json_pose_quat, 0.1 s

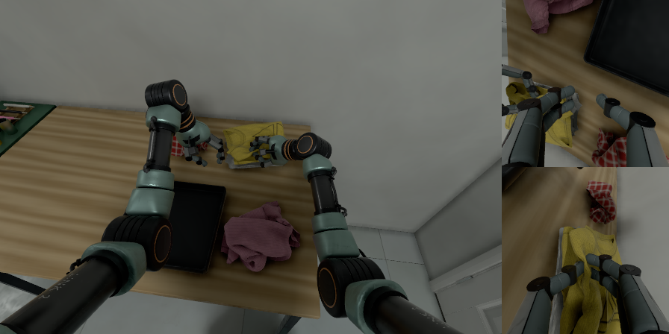R 692 -16 877, 53 62 -58, 67 11 74, 0, tips 0 -8 142, 12 8 145, -12 8 145. L 622 120 914, 5 -30 -95, -15 94 -31, 31, tips 0 25 146, 12 -23 147, -12 -23 147. Base. Head 0 49. Camera 133 0 1442, 66 0 -75, 0 -100 0
{"right": {"position": [0.692, -0.016, 0.877], "rotation": [0.061, 0.487, 0.743, 0.455], "gripper": 0.000, "thumb": [0.000, -0.008, 0.142], "index": [0.012, 0.008, 0.145], "middle": [-0.012, 0.008, 0.145]}, "left": {"position": [0.622, 0.120, 0.914], "rotation": [0.013, -0.080, 0.985, -0.156], "gripper": 0.031, "thumb": [0.000, 0.025, 0.146], "index": [0.012, -0.023, 0.147], "middle": [-0.012, -0.023, 0.147]}, "base": [0.000, 0.000, 0.000], "head": [-0.001, 0.851]}

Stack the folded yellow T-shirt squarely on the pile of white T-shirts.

{"right": {"position": [0.692, -0.017, 0.875], "thumb": [0.000, 0.002, 0.139], "index": [0.012, -0.001, 0.141], "middle": [-0.012, -0.001, 0.142]}, "left": {"thumb": [0.000, 0.024, 0.146], "index": [0.012, -0.023, 0.146], "middle": [-0.012, -0.024, 0.147]}}
